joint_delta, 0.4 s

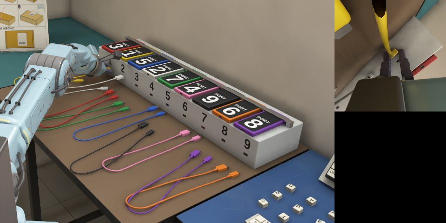R joints 5 80 5 32 -79 31 -70, 923 -123 29, 75 -43 -50, 66 50 57, 16. Torso joints 459. Base. Camera -579 -296 679, 88 -3 -47, 0 -100 6

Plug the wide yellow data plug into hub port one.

R501497488509490484523484 B500500500
